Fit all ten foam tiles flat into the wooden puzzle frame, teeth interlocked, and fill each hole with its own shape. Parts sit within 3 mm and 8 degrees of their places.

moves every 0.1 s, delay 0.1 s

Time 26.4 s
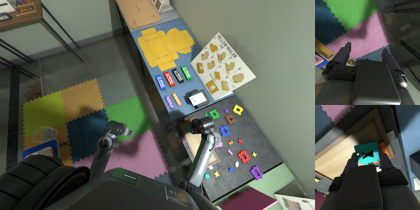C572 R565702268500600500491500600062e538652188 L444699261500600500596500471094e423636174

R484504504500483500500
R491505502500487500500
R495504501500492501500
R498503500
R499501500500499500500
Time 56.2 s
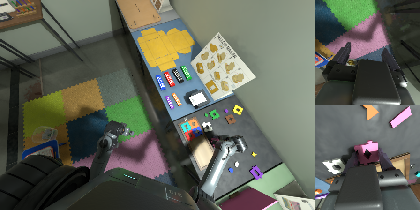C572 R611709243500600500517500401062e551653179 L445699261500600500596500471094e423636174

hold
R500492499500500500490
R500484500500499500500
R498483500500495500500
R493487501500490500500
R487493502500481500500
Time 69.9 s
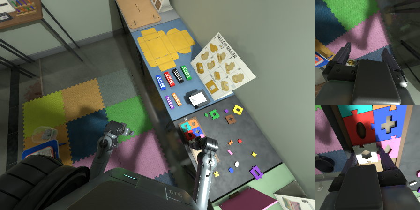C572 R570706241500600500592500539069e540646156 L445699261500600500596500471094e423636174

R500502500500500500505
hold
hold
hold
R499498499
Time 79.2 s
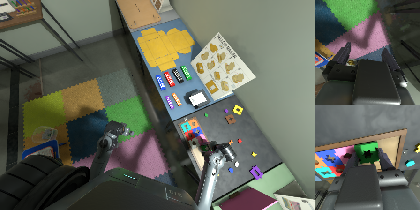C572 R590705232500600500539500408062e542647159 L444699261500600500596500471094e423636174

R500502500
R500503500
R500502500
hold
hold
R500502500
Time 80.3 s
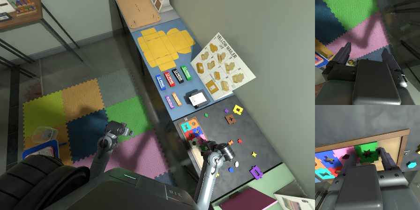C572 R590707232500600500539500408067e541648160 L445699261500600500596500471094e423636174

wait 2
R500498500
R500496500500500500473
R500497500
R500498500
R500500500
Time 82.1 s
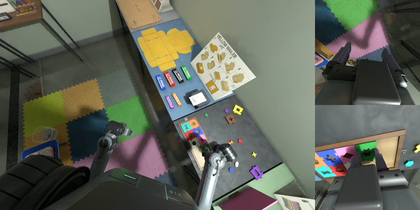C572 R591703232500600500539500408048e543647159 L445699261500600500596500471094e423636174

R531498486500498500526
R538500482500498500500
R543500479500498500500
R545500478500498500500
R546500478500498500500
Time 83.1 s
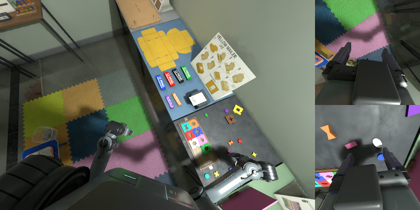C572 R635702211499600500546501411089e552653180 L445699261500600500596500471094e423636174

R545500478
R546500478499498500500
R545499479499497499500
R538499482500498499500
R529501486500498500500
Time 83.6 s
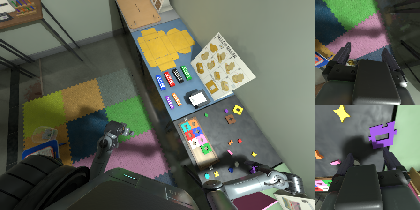C572 R662702198500600500551500414089e575650188 L445699261500600500596500471094e423636174

R521503490500498500500
R514504493500499499500
R508505496500499499500
R504505498
hold
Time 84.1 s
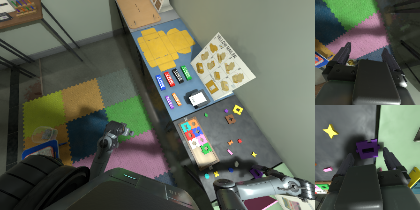C572 R671704194500600500553500415089e581648189 L444699261500600500596500471094e423636174

R500501500
hold
hold
R500506500
R500511500
R499511501
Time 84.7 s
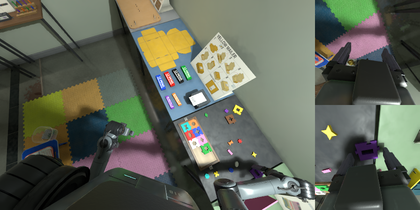C572 R671705194500600500553500415089e581648190 L445699261500600500596500471094e423636174

R500507500
R500503500
hold
R500500500500500500480
hold
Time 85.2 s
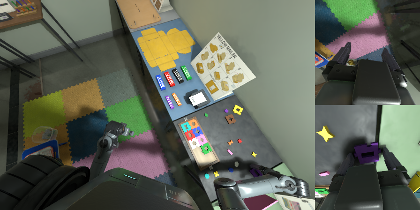C572 R671709194500600500553500415089e581648191 L444699261500600500596500471094e423636174

hold
hold
hold
hold
hold
R500500500500500500490
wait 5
R500492500
R499484500
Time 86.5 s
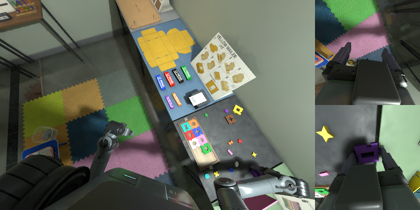C572 R671709194500600500553500415076e581648190 L444699261500600500596500471094e423636174

R494484502
R486488505
R476494508500501500500
R467499511500502500500
R459500514500502501500
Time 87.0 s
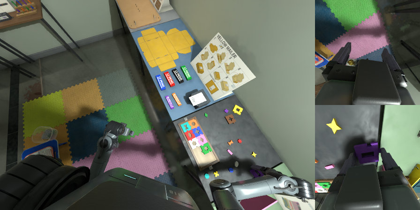C572 R665702196501600500553500415076e575650188 L445699261500600500596500471094e423636174

R454500515500502501500
R453501516500502500500e462504485
R452501516500502500500
R453500516500502501500
R453500516500502501500
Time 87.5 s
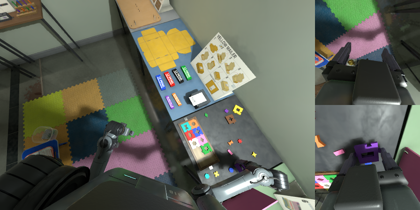C572 R640702204501600500549500413076e554653181 L444699261500600500596500471094e423636174

R453500516500502501500
R452501516500502500500
R453501516500502500500
R453500516501502501500
R453499516501502501500
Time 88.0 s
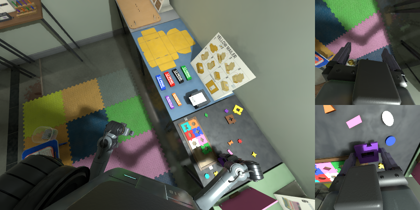C572 R613702213501600499546499411076e537649168 L444699261500600500596500471094e423636174

R453500516500502500500
R454500516500502500500
R455500515500502501500
R461501514501502501500
R469501511501502500500
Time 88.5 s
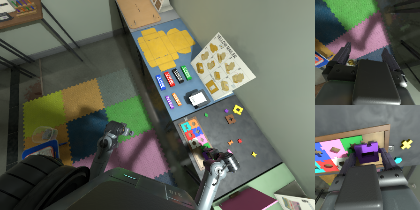C572 R587702222500600499542499409076e535643152 L444699261500600500596500471094e423636174

R477502508500502500500
R486504505
R492505503
R495504502500501500500
R498502501
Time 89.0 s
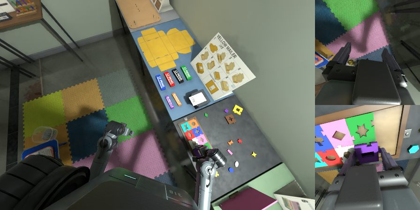C572 R576704226500600500540500408076e540641146 L445699261500600500596500471094e423636174

R501501500
hold
hold
hold
hold
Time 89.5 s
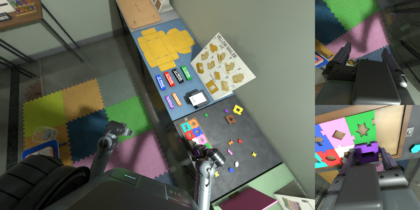C572 R575704226500600500539500408076e540641146 L444699261500600500596500471094e423636174

hold
R500501500
R500502500
R500502500
R500502500
R500503500
R499503500
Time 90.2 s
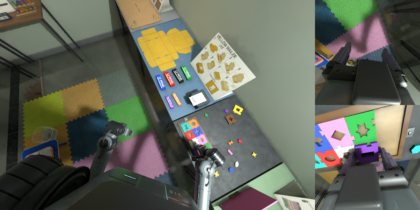C572 R575705226500600500539500408076e539641147 L445699261500600500596500471094e423636174

hold
R500500500
hold
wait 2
R500501500
R500502500
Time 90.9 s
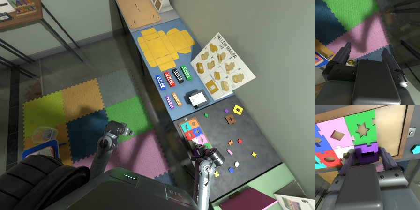C572 R575706226500600500539500408076e539641147 L444699261500600500596500471094e423636174

R500502500
R501502500
hold
R500500500
hold
R500500500500500500514
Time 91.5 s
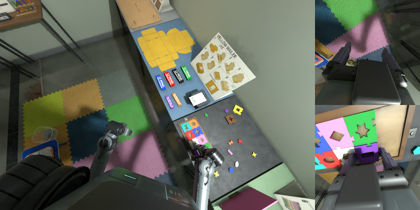C572 R575707226500600500539500408076e538642148 L444699261500600500596500471094e423636174

R500500500500500500505
hold
hold
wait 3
R500498500
R500496500500500500460
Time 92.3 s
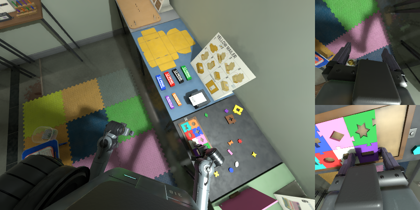C572 R575707226500600500539500408081e538642148 L445699261500600500596500471094e423636174

R500496500500500500460
R500498500500500500460
hold
hold
R500500500500500500473
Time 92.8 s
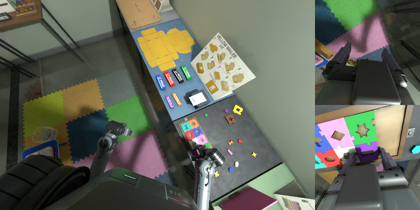C572 R575706226500600500539500408060e539641147 L444699261500600500596500471094e423636174

hold
hold
hold
R500501500
R500502500
R500504500
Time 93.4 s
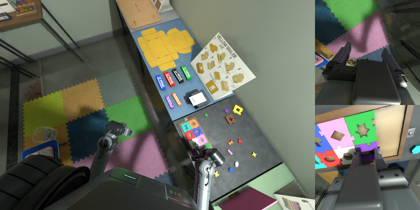C572 R575706226500600500539500408040e539641147 L445699261500600500596500471094e423636174

R500505500
hold
hold
R500495500500500500540
R501490501500500500540
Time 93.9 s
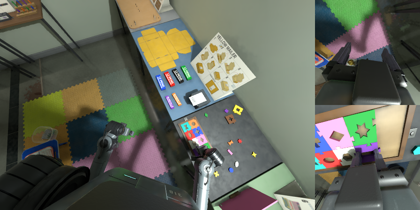C572 R575707226500600500539500408040e537642148 L444699261500600500596500471094e423636174

R506488504500500500540
R511490509500500500540
R520494517500500500528
R528498523
R534500529500501501500
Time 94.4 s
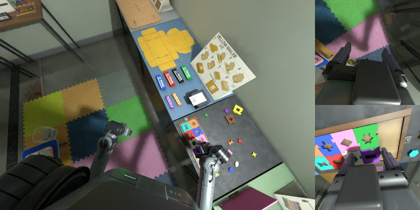C572 R582702232500600500539500408082e544644151 L444699261500600500596500471094e423636174

R538500532
R540499534
R541499533500501499500
R540500532
R540500533
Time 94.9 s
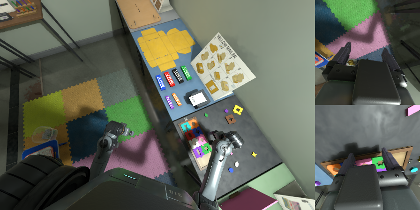C572 R604702249500600500537500407082e553652174 L445699261500600500596500471094e423636174

R540500533
R541499533500501500500
R540499533
R540499533501501499500
R540500533501501499500
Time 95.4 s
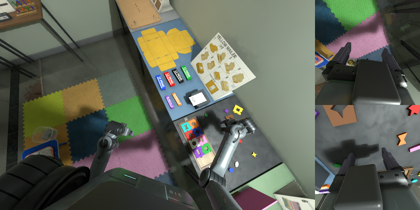C572 R626702268499600499536500407082e567651199 L445699261500600500596500471094e423636174

R539500532
R534500528
R527501522500501499500
R518503515
R512504510
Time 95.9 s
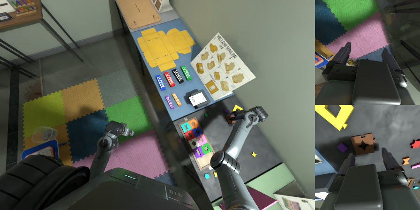C572 R644702283500600500535500406082e580641220 L445699261500600500596500471094e423636174

R507505506
R504505503
hold
hold
hold
hold
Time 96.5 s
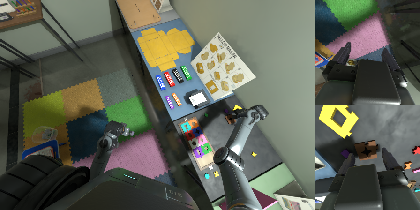C572 R647704285500600500535500406082e583638224 L444699261500600500596500471094e423636174

R499506500
R499512500
R500511500
R500507500
R500503500
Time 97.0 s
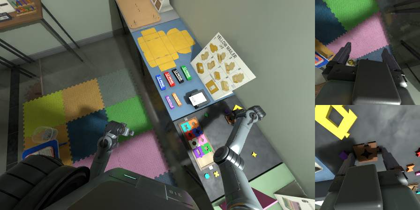C572 R647708285500600500535500406082e583638225 L444699261500600500596500471094e423636174

hold
R500500500500500500480
hold
hold
hold
hold
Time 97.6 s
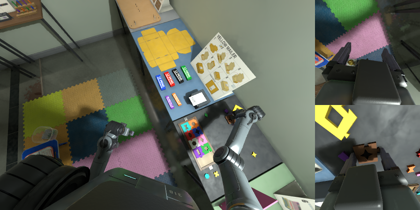C572 R647709285500600500535500406069e583638225 L445699261500600500596500471094e423636174

hold
hold
R500500500500500500490
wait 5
R500492500
R500484500
R500484500
R500488500
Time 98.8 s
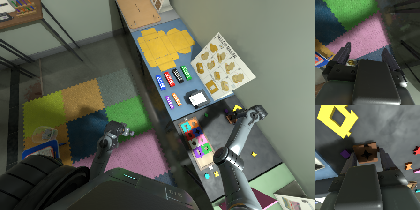C572 R647704285500600500535500406069e583638224 L445699261500600500596500471094e423636174

R500493500
hold
hold
hold
B500500496
B501501485
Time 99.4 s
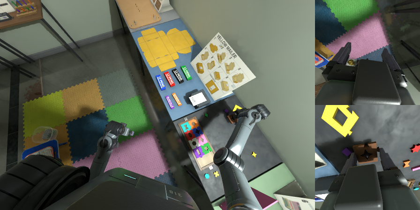C572 R647702285500600500535500406069e583638224 L444699261500600500596500471094e423636174

B501502470
B502502455
B503503444
B503504436
B503504431
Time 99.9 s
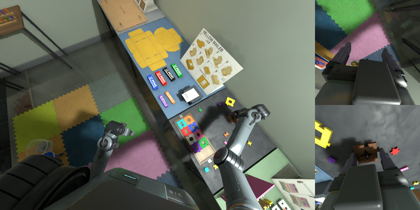C571 R647702284500600500529500404069e580639224 L443700272500600500594500466094e416637188

B503503431
B503503436
B502503444
B502503455
B502502468
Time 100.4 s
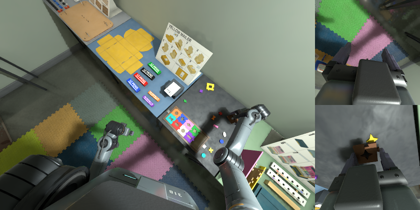C572 R646699284500600500532500405069e580636224 L443697265500600500595500469094e419634178

B501501484
hold
hold
hold
hold
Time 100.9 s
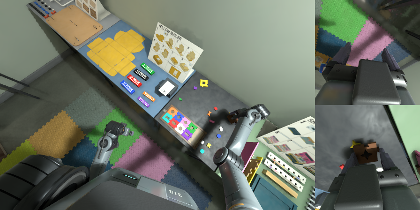C571 R642698287500600500534500406069e577634226 L439695265500600500596500471094e417632177

hold
hold
R499500499500499500500
R493500497500496500500
R486500493500491500500
R475501488500483500500
